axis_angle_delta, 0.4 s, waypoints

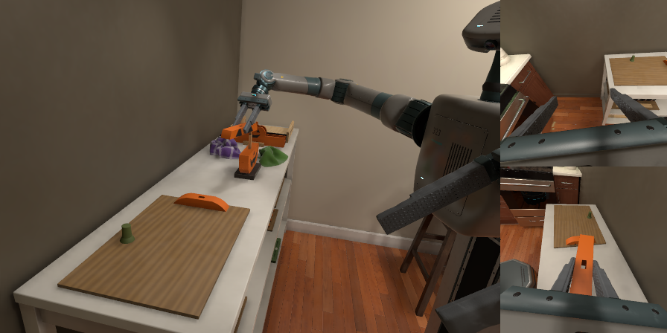R 621 -477 1083, 39 64 -66, 85 -52 0, 40. L 471 457 1184, 78 -9 -62, -10 -99 1, 128. Base. Camera 649 695 1356, -6 -94 -34, -100 4 6

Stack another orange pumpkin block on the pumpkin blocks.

right position: -4.8 -11.1 -0.8; rotation: -0.01 -0.01 1.00 16.4; gripper: 2.9
left position: 0.0 0.0 0.0
base: 0.0 0.0 0.0
